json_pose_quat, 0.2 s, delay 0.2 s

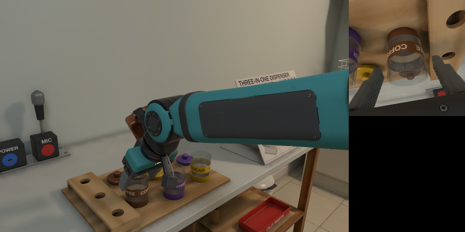R 504 -124 898, 53 -15 -84, 27 96 0, 74. Camera 114 316 1249, 52 -79 -31, -83 -56 2
{"arm": {"position": [0.504, -0.124, 0.898], "rotation": [0.282, 0.128, 0.950, -0.040], "gripper": 0.074}}

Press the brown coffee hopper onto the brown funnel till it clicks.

{"arm": {"position": [0.517, -0.128, 0.883], "rotation": [0.283, 0.128, 0.950, -0.040]}}
